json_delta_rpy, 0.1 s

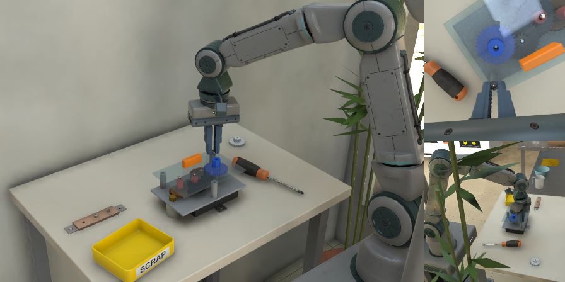R 486 155 946, 0 0 -100, 39 92 0, 8. Camera -423 875 1617, 68 -54 -49, -61 -79 2

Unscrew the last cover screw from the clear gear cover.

{"arm": {"position": {"x": 0.3, "y": -0.2, "z": 0.0}, "rotation": {"roll": -0.1, "pitch": -0.2, "yaw": 10.1}, "grip": 0.00}}
